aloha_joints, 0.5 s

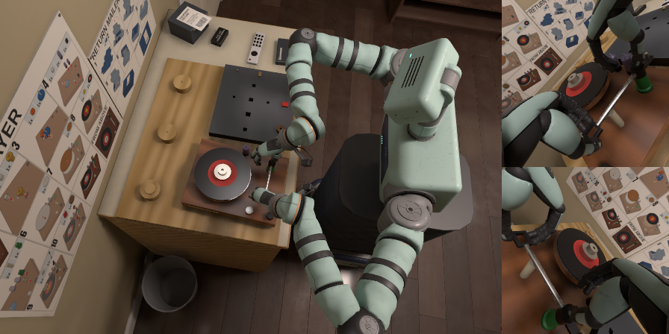R joints 106 31 -71 112 95 -112 128, 466 68 126, 0 0 -100, 98 19 0, 27, tips 13 20 104, 20 60 106, 6 60 105. L joints 100 93 -82 138 85 -58 78, 455 189 114, -4 -13 -99, -94 33 -1, 19, tips 12 -22 104, 17 -56 105, 3 -52 105. Torso joints 149. Base. Camera 488 503 1095, 2 -39 -92, -99 -15 4
[1.742, 1.619, -1.439, 2.404, 1.487, -1.008, 1.360, 0.23, 0.012, -0.022, 0.104, 0.017, -0.056, 0.105, 0.003, -0.052, 0.105, 1.859, 0.545, -1.248, 1.953, 1.662, -1.953, 2.239, 0.34, 0.013, 0.020, 0.104, 0.020, 0.060, 0.106, 0.006, 0.060, 0.105, 0.149, 0.000, 0.000, 0.000]

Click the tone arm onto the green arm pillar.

[1.747, 1.617, -1.438, 2.395, 1.502, -1.008, 1.348, 0.05, 0.012, -0.029, 0.103, 0.017, -0.051, 0.104, 0.003, -0.049, 0.104, 1.819, 0.530, -1.252, 1.950, 1.620, -1.962, 2.239, 0.35, 0.013, 0.019, 0.105, 0.020, 0.060, 0.106, 0.006, 0.060, 0.105, 0.147, 0.000, 0.000, 0.000]
